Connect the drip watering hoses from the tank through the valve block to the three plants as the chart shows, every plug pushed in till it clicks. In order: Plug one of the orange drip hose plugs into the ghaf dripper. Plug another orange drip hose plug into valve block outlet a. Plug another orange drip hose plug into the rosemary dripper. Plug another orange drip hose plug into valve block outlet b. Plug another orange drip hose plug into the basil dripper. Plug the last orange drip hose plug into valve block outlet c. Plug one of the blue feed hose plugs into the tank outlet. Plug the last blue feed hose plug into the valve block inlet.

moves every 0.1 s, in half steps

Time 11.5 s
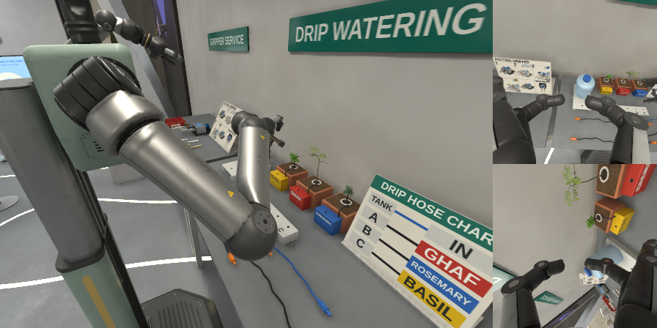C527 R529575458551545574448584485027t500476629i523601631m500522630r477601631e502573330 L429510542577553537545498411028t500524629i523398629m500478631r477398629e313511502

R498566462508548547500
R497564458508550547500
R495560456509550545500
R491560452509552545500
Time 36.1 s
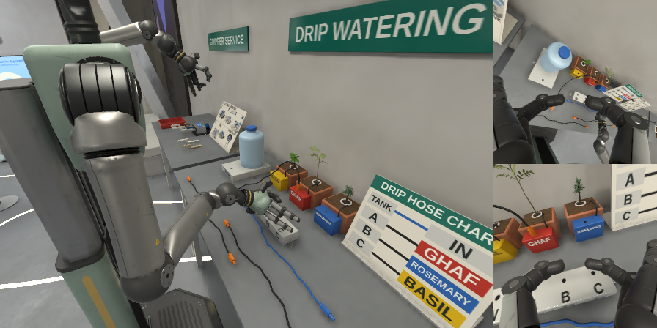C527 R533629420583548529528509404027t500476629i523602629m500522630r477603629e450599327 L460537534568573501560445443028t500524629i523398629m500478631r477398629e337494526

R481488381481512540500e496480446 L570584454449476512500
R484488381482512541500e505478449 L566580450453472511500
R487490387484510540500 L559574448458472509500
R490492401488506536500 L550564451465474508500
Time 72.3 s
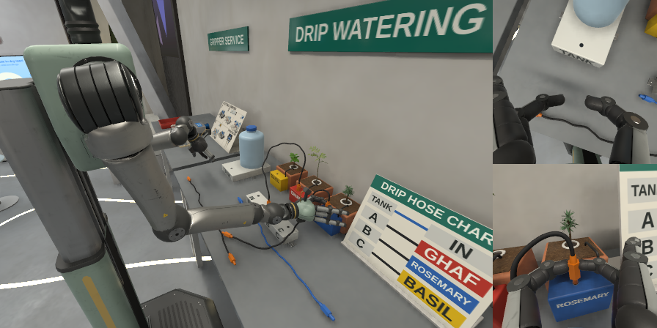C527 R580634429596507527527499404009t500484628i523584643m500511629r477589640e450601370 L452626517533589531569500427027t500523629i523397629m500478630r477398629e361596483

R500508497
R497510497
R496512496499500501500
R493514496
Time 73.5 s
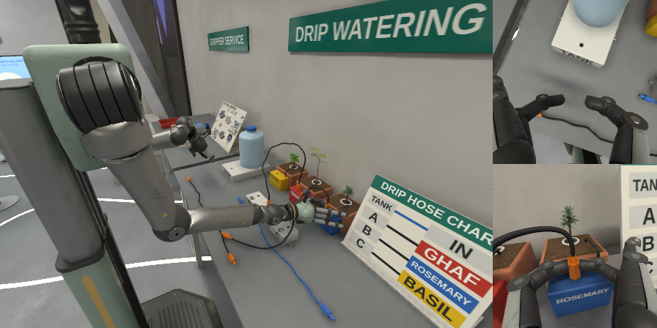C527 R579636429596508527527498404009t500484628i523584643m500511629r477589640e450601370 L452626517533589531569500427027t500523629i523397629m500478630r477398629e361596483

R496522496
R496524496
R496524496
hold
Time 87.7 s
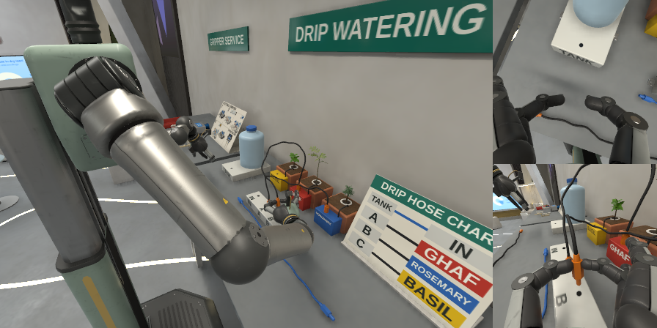C527 R529633436481514597598499519010t500489629i523582643m500516630r477582643e498572320 L452626517533589531569500427027t500523629i523397629m500478630r477398629e361596483

R499498501500500500500i500497502m500480488r500497502
hold
hold
hold
hold
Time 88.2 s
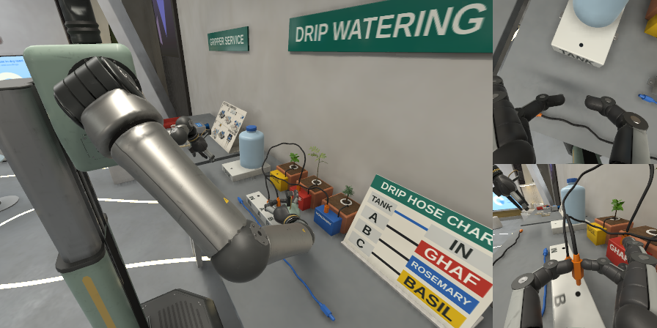C527 R529633436481514597598499519010t500489629i523579645m500516630r477579645e498572320 L452625517533589531569500427027t500523629i523397629m500478630r477398629e361596483

R499498501
hold
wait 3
R496508499503500500500
R496518496504500501500
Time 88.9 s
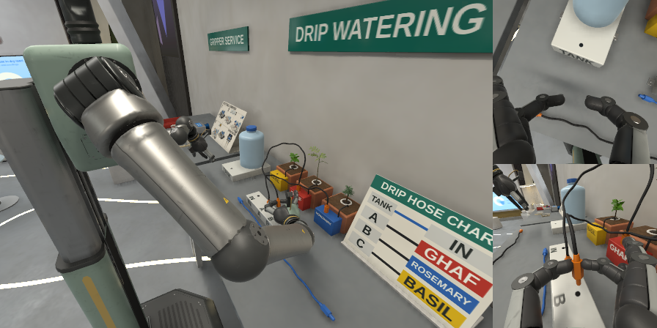C527 R529634436481512597598499519010t500489629i523579645m500516630r477579645e498573321 L452625517533589531569500427027t500523629i523397629m500478630r477398629e361596483

R494524494506500503500
R494526497506502503500
R494522500
R497516500503500500500
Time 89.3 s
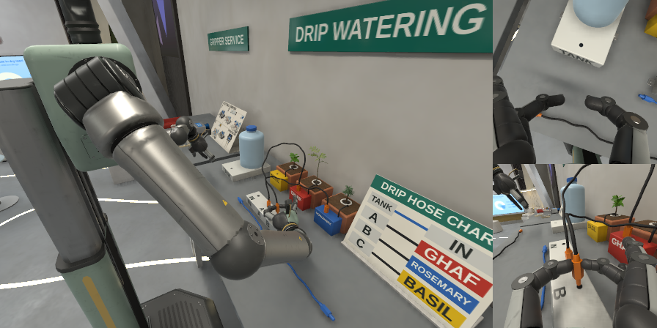C527 R529639436481509598598500519010t500489629i523579645m500516630r477579645e496576324 L452625517533589531569500427027t500523629i523397629m500478630r477398629e361596483

R497512500
R497512503
R497510506
R497508506
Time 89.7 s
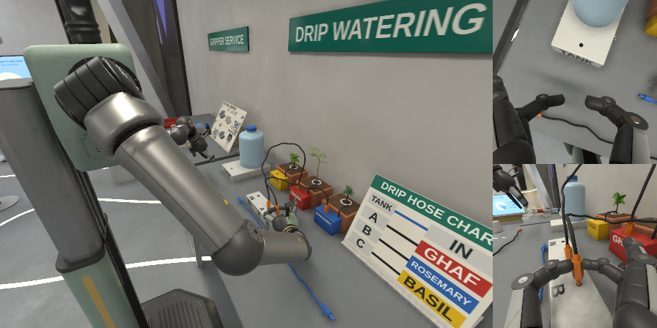C527 R529642436481508598598500519010t500489629i523579645m500516630r477579645e496578327 L452625517533589531569500427027t500523629i523397629m500478630r477398629e361596483

R497506500
R497504494
R498506493
R500506492
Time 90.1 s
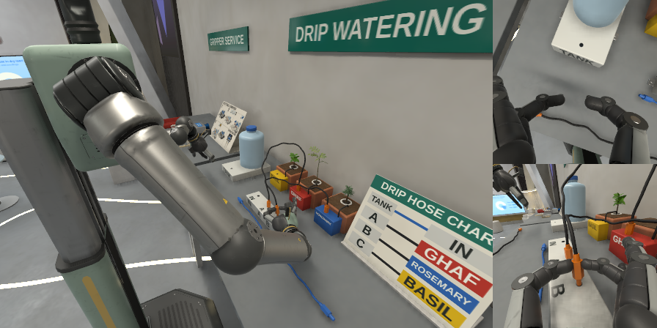C527 R529642436481508598598499519010t500489629i523579645m500516630r477579645e496578327 L452625517533589531569500427027t500523629i523397629m500478630r477398629e361596483

R500508489
R500510486
R500512486
R500512489
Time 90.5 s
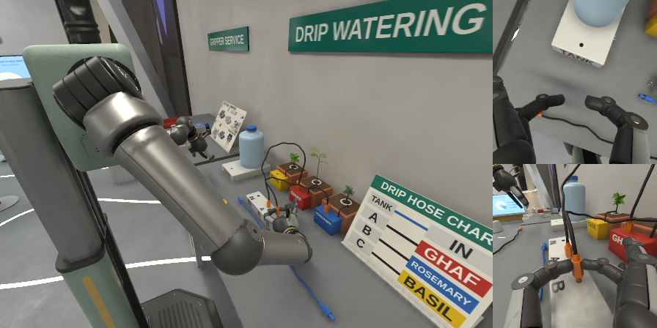C527 R529642435481508598598499519009t500489629i523579645m500516630r477579645e496578327 L452625517533589531569500427027t500523629i523397629m500478630r477398629e361596483

hold
R498510493
hold
Rt500513491i500499500r500499500
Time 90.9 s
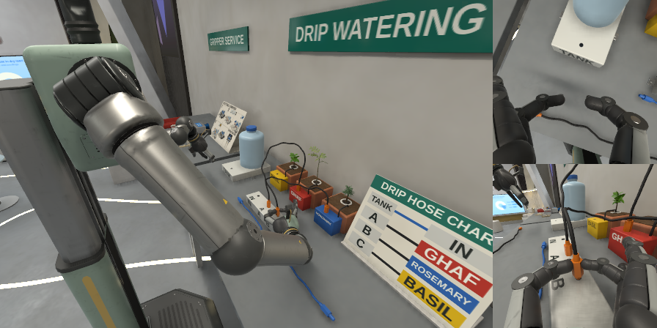C527 R529643434481508598598499519009t500489629i523579645m500516630r477579645e496578327 L452626517533589531569500427027t500523629i523397629m500478630r477398629e361596483

hold
R498506493492500500500
R500506492484500499500
R500504492484502499500
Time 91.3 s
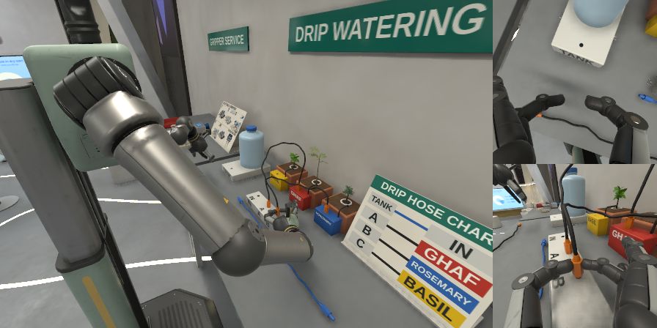C527 R529643434481515597598500519009t500489629i523578645m500516630r477578645e497576325 L452625517533589531569500427027t500523629i523397629m500478630r477398629e361596483

R500506489486502497500e511480483
R500512489489500497500e510486493
R500516492
R500520492
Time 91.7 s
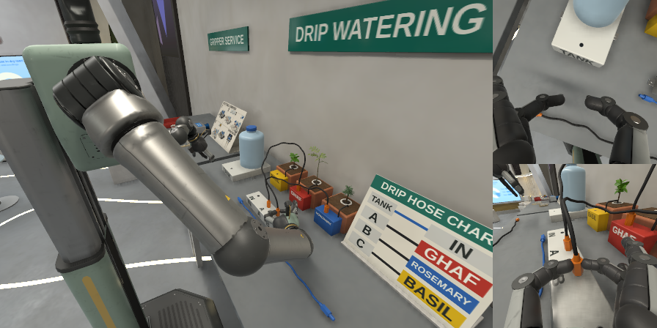C527 R529644434481520596598499519010t500489629i523578645m500516630r477578645e498574324 L452625517533589531569500427027t500523629i523397629m500478630r477398629e361596482

R500524492
R498520493
hold
R498510493
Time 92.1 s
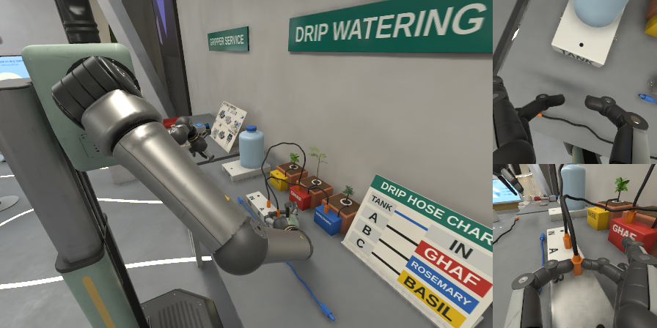C527 R529645434481520596598499519010t500489629i523578645m500517630r477578645e498575325 L452625517533589531569500427027t500523629i523397629m500478630r477398629e361596482

R498506493
hold
hold
hold
R498504493t500509494m500484491
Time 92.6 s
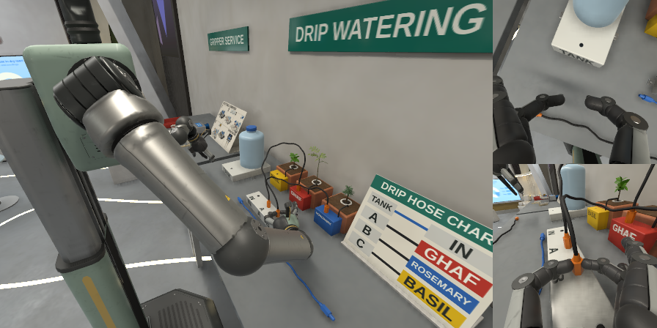C527 R529645434482520596598499519010t500489629i523578645m500517630r477578645e498574324 L452625517533589531569500427027t500523629i523397629m500478630r477398629e361596482

R498502493t500503498m500494497
R497500494t500499500m500500501
R497498494m500501500
R496494496t500499500
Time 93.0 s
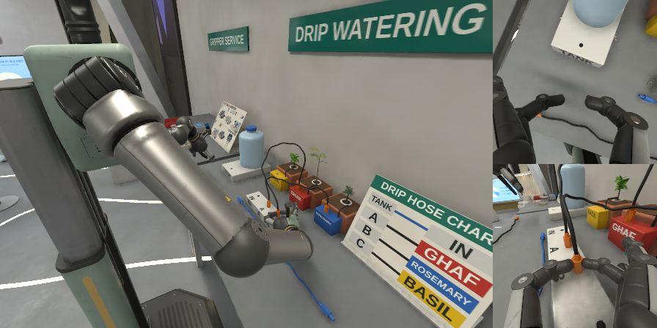C527 R529645433482521596598500519012t500488629i523578645m500518631r477578645e498574323 L452625517533589531569500427027t500523629i523397629m500478630r477398629e361596483

R496492496t500498500m500501499
R500492489t500496500m500503499
R501490479t500491500i500508496m500507499r500508496
R504484467t500490500i500516491m500506500r500514492
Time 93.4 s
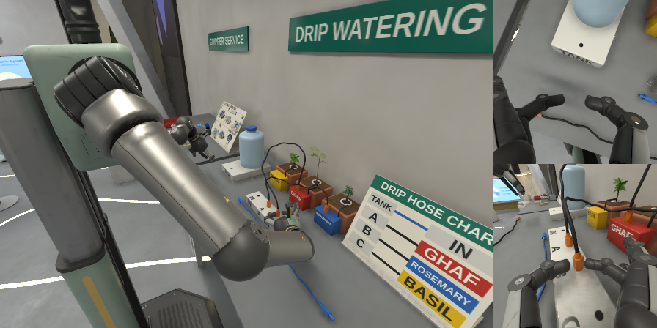C527 R529643430482521596598500519022t500483629i523582643m500523630r477582643e498573321 L452625517533589531569500427027t500523629i523397629m500478630r477398629e361596483

R505480460i500517490m500502500r500514492
R507478462i500515490m500499500r500513492
R507480467i500510492m500498500r500510493
R504484476i500507495r500509494
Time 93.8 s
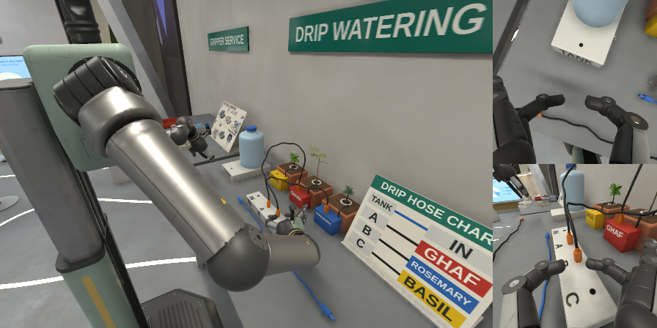C527 R531639422482521596598500519028t500477628i523599632m500523630r477597633e497569314 L452625517533589531569500427027t500523629i523397629m500478630r477398629e361596482

R501488484r500506495
hold
Ri500501499r500502498
R497498500
hold
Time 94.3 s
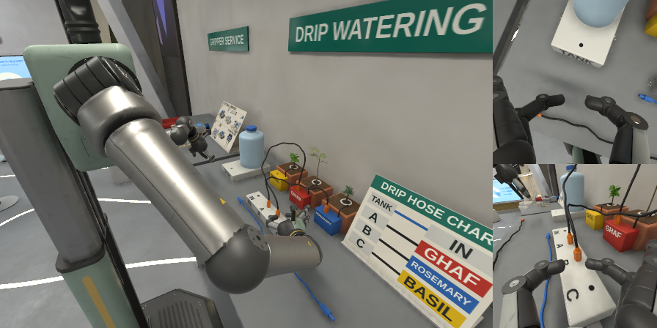C527 R531638421482521596598500519028t500477629i523602629m500522630r477602629e497568313 L452625517533589531569500427027t500523629i523397629m500478630r477398629e361596482

R497496497 L497500500500502500500
R488488483 L492504503503512503500e512518442
R478478465500502500500 L485510504506524506500e528530388
R474472444500512500500 L476514505509536508500e550530359
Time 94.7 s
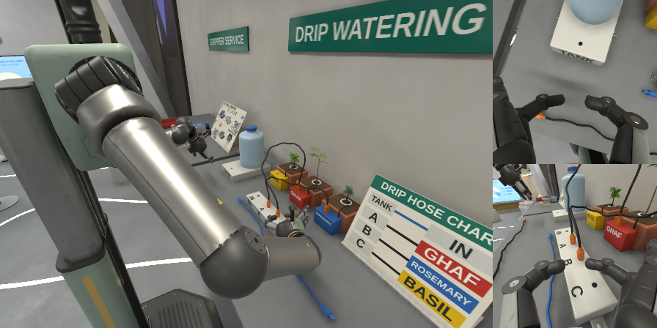C527 R529636417482521596598500518028t500477629i523603629m500522630r477602629e495566308 L451627518534589529562503421027t500523629i523397629m500478630r477398629e364599470

R475468434497526500500e453460413 L470516508510546513500e569520352
R478474440493544499500 L466520509513554515500e573506376
R482478455491560497500 L465524510514556517500e560500421
R485482463491572497500 L465526513516560518500e542498457
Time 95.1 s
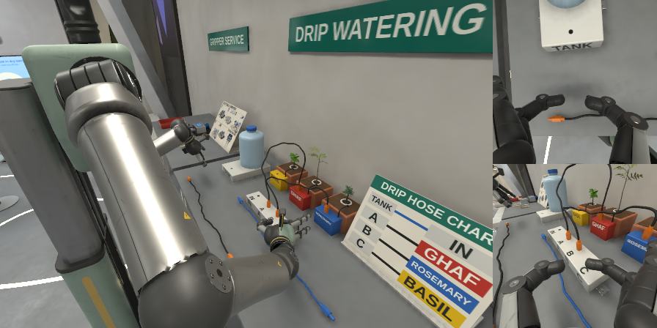C527 R525631404512526596599499487028t500477629i523603629m500522630r477602629e483557290 L444631519535591523527514405027t500523629i523397629m500478630r477398629e378601443

R490484470491574497500 L465524513514560520500e520500486
R490488470490576496500 L465524513514562520500e500500506
R494490472490576496500 L465524513513562521500
R494492472489578500500 L466526512512562522500
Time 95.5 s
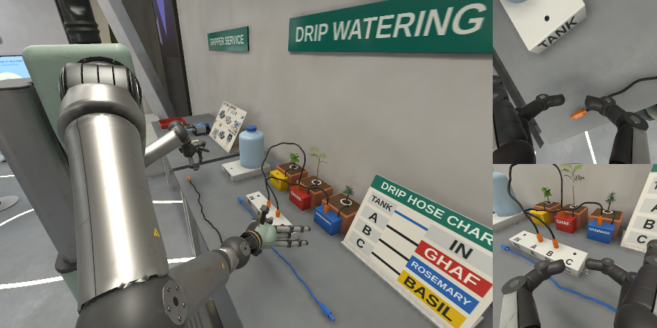C527 R525628397560531573578495438027t500477629i523603629m500522630r477602629e471560285 L437636521530594518479525405027t500523629i523397629m500478630r477398629e380601443

R495492473489578506500 L465526510512562522500
R497494475488574516500 L465528510507560524500
R500494475485568527500e432602579 L465528510506558525500
R501494473485556544500e461576574 L463532512502560527500
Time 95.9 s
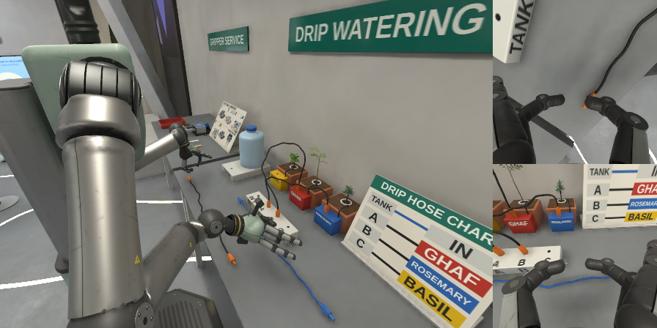C527 R526626389584546529536494407027t500477629i523603629m500522630r477602629e456580296 L429643523519597512435522427027t500523629i523397629m500478630r477398629e375601447

R504492473488540558500e494550561 L466534512499558527500
R504494476492524557500e501530540 L473528507498544523500
R504494482495510548500e476524524 L480520503497528517500
R504494482496506538500e430536538 L486514503497518511500
